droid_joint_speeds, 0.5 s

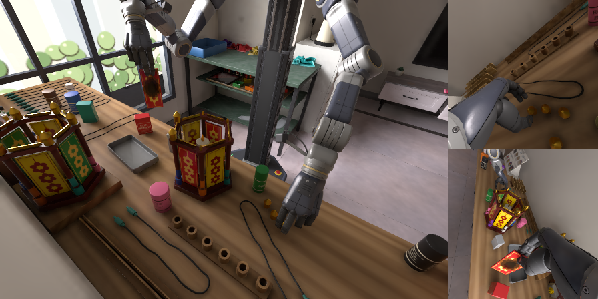R joints 42 46 -34 90 55 -97 -34, 529 -245 1052, 0 0 -100, 70 71 0, 0, tips 15 39 123, 23 50 125, 6 51 125, -10 43 56, -22 42 51. L joints 33 56 -69 35 58 -37 -6, 681 311 830, 0 0 -100, -100 9 0, 38, tips 15 -20 124, 24 -73 126, 7 -73 125, -10 -40 66, -21 -40 59. Torso joints 666. Base. Camera 1035 294 1307, -69 -34 -64, -47 88 4

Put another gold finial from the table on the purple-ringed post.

[0.00, 0.00, 0.00, 0.00, 0.00, 0.00, 0.00, 1.00, 0.000, 0.000, 0.000, 0.000, 0.000, 0.000, 0.000, 0.000, 0.000, 0.000, 0.000, 0.000, 0.000, 0.000, 0.000, -0.05, -0.04, 0.03, -0.11, 0.04, 0.08, -0.09, 0.71, 0.000, -0.011, 0.000, 0.000, 0.011, 0.000, 0.000, 0.010, 0.000, 0.000, 0.000, 0.000, 0.000, 0.000, 0.000, 0.000, 0.000, 0.000, 0.000]
